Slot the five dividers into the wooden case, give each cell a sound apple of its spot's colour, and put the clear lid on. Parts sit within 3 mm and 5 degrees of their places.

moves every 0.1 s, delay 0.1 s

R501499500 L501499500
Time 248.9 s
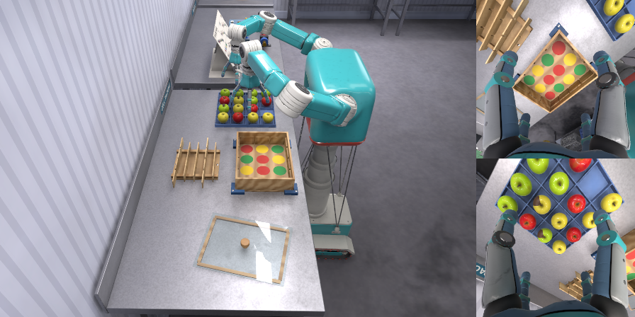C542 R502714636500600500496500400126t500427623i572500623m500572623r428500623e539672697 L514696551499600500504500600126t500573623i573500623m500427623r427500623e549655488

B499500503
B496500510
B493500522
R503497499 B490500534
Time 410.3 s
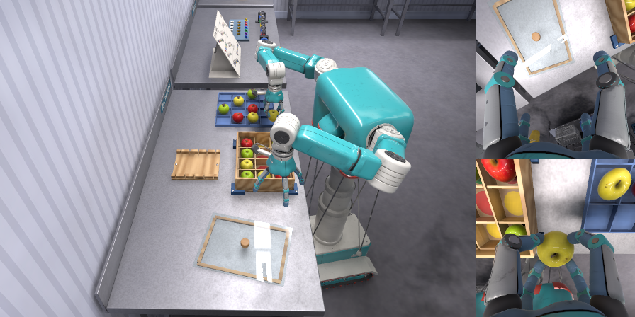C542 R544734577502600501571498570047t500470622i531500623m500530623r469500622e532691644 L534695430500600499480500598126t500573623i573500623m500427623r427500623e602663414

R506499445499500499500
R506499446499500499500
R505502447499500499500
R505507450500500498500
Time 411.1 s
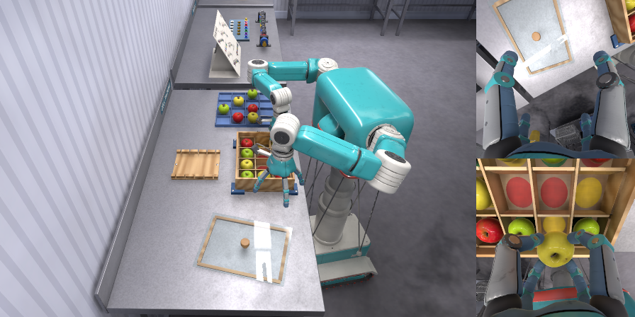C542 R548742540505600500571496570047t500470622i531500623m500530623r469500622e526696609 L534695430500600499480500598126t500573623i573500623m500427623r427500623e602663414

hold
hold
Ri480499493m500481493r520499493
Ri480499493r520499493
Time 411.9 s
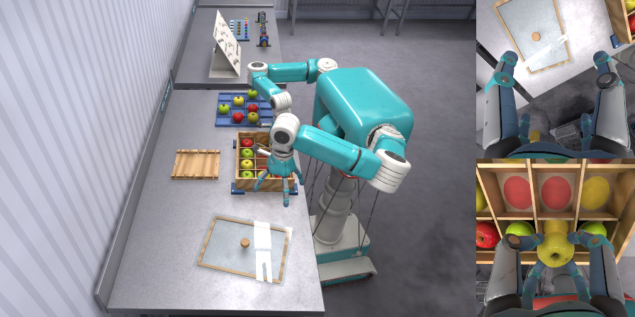C542 R548746540505600501571496570047t500470622i531500623m500530622r469500622e526698609 L534695430500600500480500598126t500573623i573500623m500427623r427500623e602663414

R501519500i480498493r520498493
R501512500i480498493r520498493
R500505500i480498493r520498493
Ri480498493r520498493
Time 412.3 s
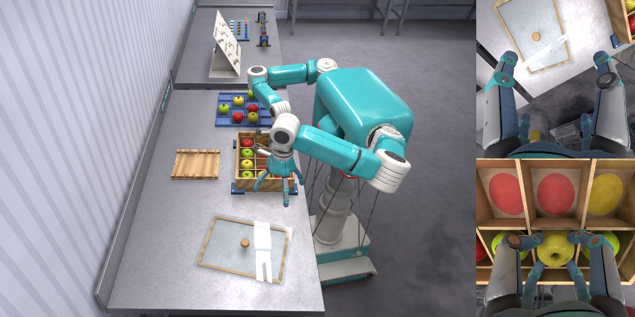C542 R548755540505600501571496570047t500470622i531500623m500530622r469500622e526704609 L534695430500600500480500598126t500573623i573500623m500427623r427500623e602663414

R501499501i480498493r520498493
Ri480498493r520498493
Ri480498493r520498493
R501500500i480498493r520498493
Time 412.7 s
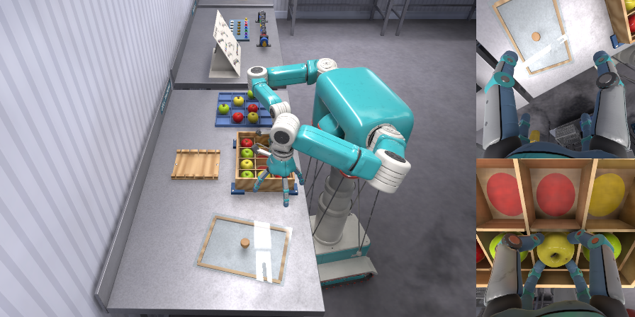C542 R548756540505600501571496570047t500470622i531500623m500530622r469500622e526704609 L534695430500600500480500598126t500573623i573500623m500427623r427500623e602663414

R501502500i480498493r520498493
R502503500t500507498i490499497m500490497r510499497
Rt500501500i499500500m500499500r501500500
Rt500498500i501500500m500501500r499500500
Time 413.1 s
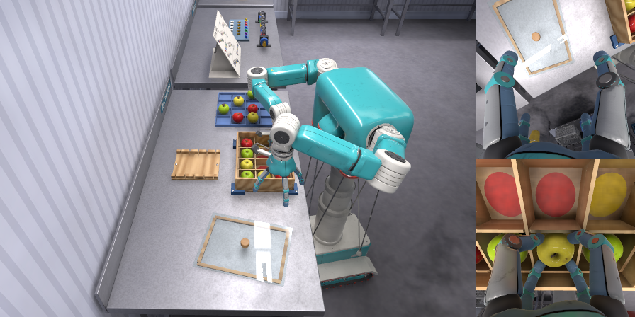C542 R548757540505600501571496570048t500469622i531500623m500531623r469500623e526705609 L534695430500600500480500598126t500573623i573500623m500427623r427500623e602663414

R500496500i502500500m500501500r499500500
R500490500i501500500
R500482500
R500474502t500499500m500501500r499500500
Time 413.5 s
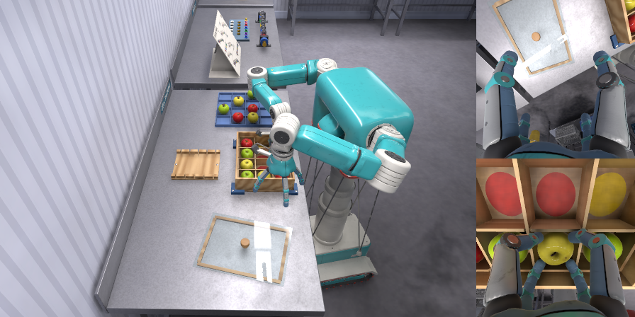C542 R548755540505600501571496570051t500468623i533500623m500532623r467500623e526704609 L534695430500600500480500598126t500573623i573500623m500427623r427500623e602663414

R499467505i501500500m500502500
R495468517t500496500i504500500m500505500r496500500
R489476535500500501500
R484485548
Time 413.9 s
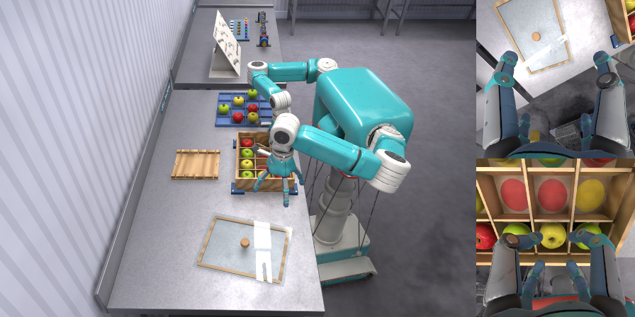C542 R547743543504600501571496570054t500466623i534500623m500534623r466500623e525697612 L534695430500600500480500598126t500573623i573500623m500427623r427500623e602663414

R483494553500500501500
R483498553
R483499553500500501500
R482499553e523494553
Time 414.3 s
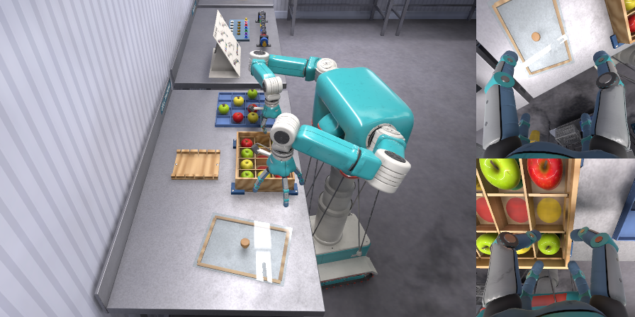C542 R539740565503600500571498570060t500464623i537500623m500537623r463500623e529695636 L534695430500600500480500598126t500573623i573500623m500427623r427500623e602663414

R482499553500500501500
R483499553500500502500
R483498552
R482500552
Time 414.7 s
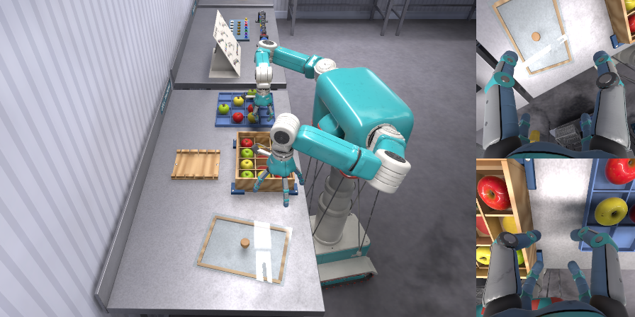C542 R531740588501600500571499570060t500464623i537500623m500537623r463500623e541692660 L534695430500600500480500598126t500573623i573500623m500427623r427500623e602663414

R482504552500500501500
R486513543500500502500
R491524527
R496523512
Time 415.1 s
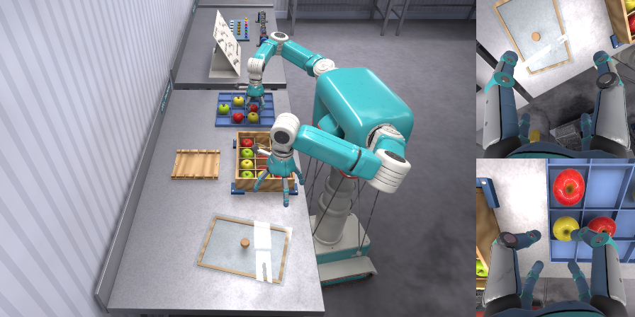C542 R523744611500600499571501570060t500464623i537500623m500537623r463500623e556691676 L534695430500600500480500598126t500573623i573500623m500427623r427500623e602663414

R499511504
hold
hold
hold
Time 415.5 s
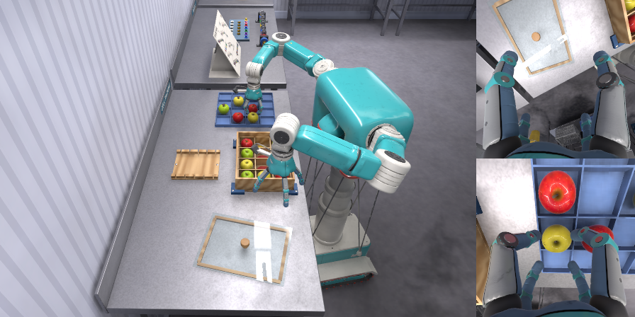C542 R522749613500600500571500570060t500464623i537500623m500537623r463500623e557692677 L534695430500600500480500598126t500573623i573500623m500427623r427500623e602663414

R500508500501500500500
R500517501502500500500
R501519501
R501515501
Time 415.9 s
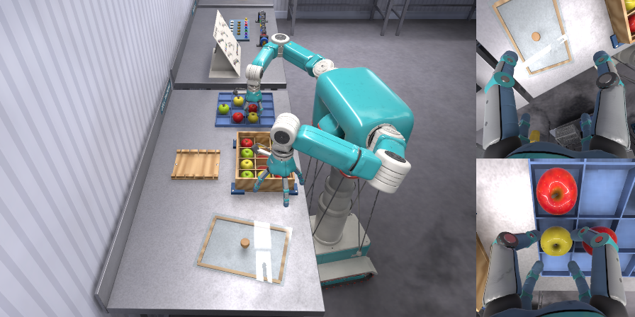C542 R522753613500600501571499570060t500464623i537500623m500537623r463500623e556694676 L534695430500600500480500598126t500573623i573500623m500427623r427500623e602663414

R501510500
R501504500
hold
R501499500
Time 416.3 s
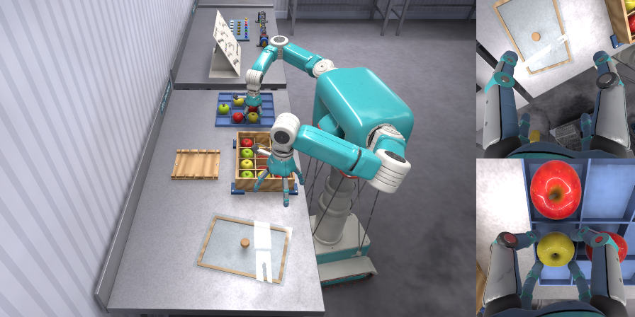C542 R522758613500600501571499570060t500464623i537500623m500537623r463500623e556696676 L534695430500600500480500598126t500573623i573500623m500427623r427500623e602663414

Rt500503500i496500500m500496500r504500500
Rt500508500i493500500m500492500r507500500
Rt500504500i494500499m500494499r506500499
Rt500508498i487500496m500487496r514500496
Rt500512496i480500493m500480493r520500493
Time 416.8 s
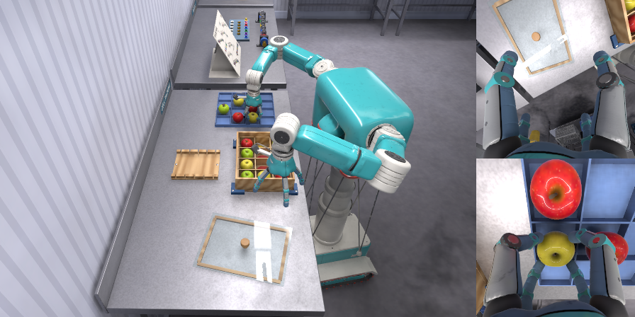C542 R522758613500600501571499570051t500468623i532500623m500533623r467500623e556696676 L534695430500600500480500598126t500573623i573500623m500427623r427500623e602663414

Rt500513495i480500493r520500493
R500497500t500512496
R500488500
R501476500e501486499
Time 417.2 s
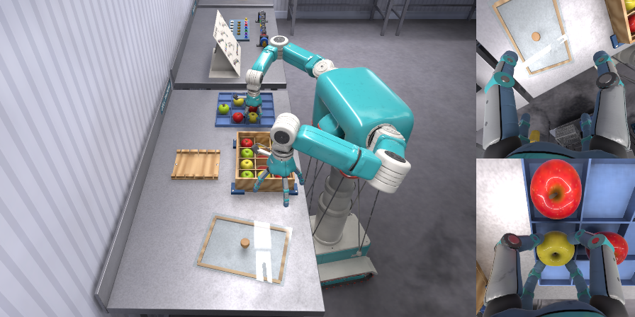C542 R522758613500600501571499570047t500470622i531500622m500530622r470500622e556696676 L534695430500600500480500598126t500573623i573500623m500427623r427500623e602663414

R502462498m500484495
R502453494
R503456482
R505465468501500500500
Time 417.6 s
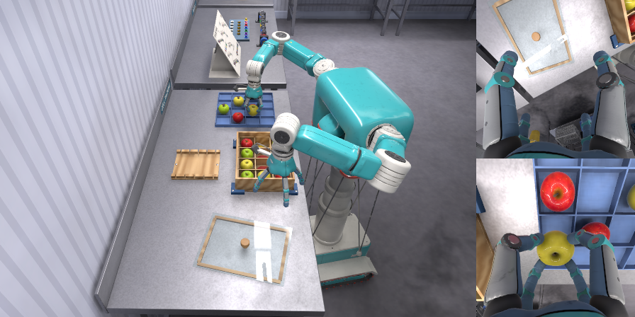C542 R522741611499600501572500570047t500470622i531500622m500529622r470500622e554688674 L534695430500600499480500598126t500573623i573500623m500427623r427500623e602663414

R507479457
R508490452501500499500
R508496450501500499500
R508498449501500500500i482499494r517499494
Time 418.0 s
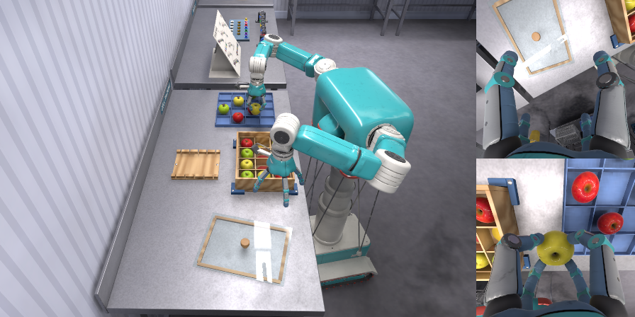C542 R525734595500600503571498570046t500470622i531500622m500529622r470500622e543689663 L534695430500600499480500598126t500573623i573500623m500427623r427500623e602663414

R509499448i482499494r517499494
R509500449501500500500i482499494r517499494
R508503450i482498494r517498494
R507508453i482498494r517498494
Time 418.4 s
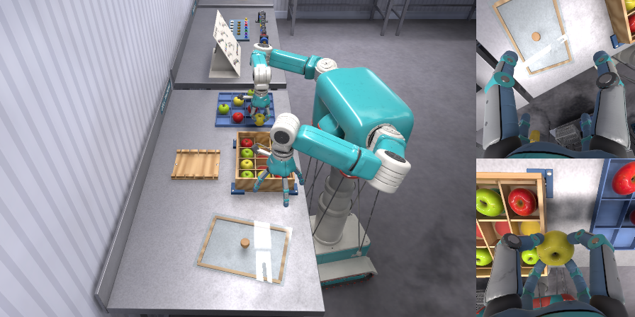C542 R529734570500600505571496570046t500470622i531500622m500529622r470500622e529691636 L534695430500600499480500598126t500573623i573500623m500427623r427500623e602663414

R505517467500500500500i482498494r517498494
R504523483i482498494r517498494
R502516495i482498494r517498494
R501505500i482498494m501484495r517498494
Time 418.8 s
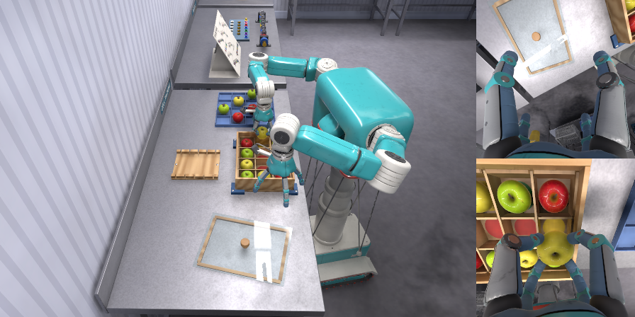C542 R530742558500600506571496570046t500470622i531500622m500529622r470500622e526696626 L534695430500600500480500598126t500573623i573500623m500427623r427500623e602663414

Ri482498494m501484495r517498494
Ri482498493m501484494r517498494
R501500500i482497493m501484494r517497494
R502509500501500501500i482497493m501484494r517497494
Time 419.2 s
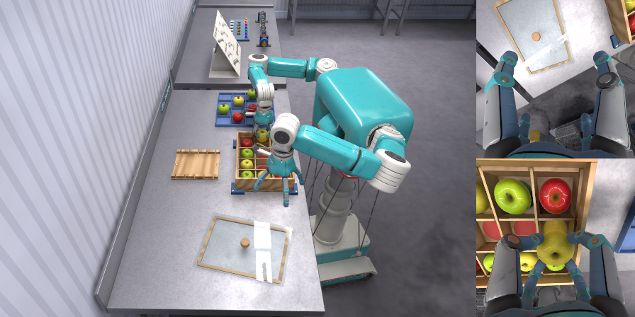C542 R530743558500600505571496570046t500470622i530500622m500529622r470500622e526696627 L534695430500600500480500598126t500573623i573500623m500427623r427500623e602663414

R503518501502500502500i482497493m501485494r517497494
R503522501i482497493m501485494r517497494e500509500
R501521501i482497493m501485494r517497494
R501516501i482497494m501485495r517497494
